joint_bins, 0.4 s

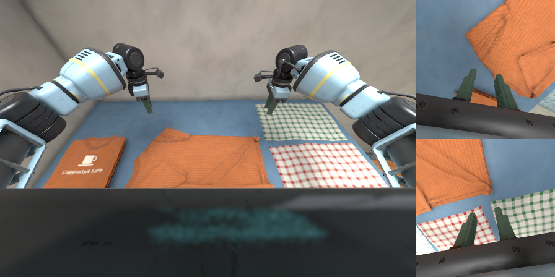R joints 86 33 -73 67 -102 97 -56, 567 -270 1036, -1 1 -100, 100 -4 -1, 33. L joints 88 31 -76 65 79 -96 -40, 573 261 1039, 0 1 -100, -95 -31 0, 33. Torso joints 521. Base. Head 0 52. Camera 81 0 1438, 62 0 -78, 0 -100 0

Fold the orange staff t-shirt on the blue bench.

131 131 127 134 129 127 131 76 128 128 135 130 123 124 129 78 122 128 128 128 128 128
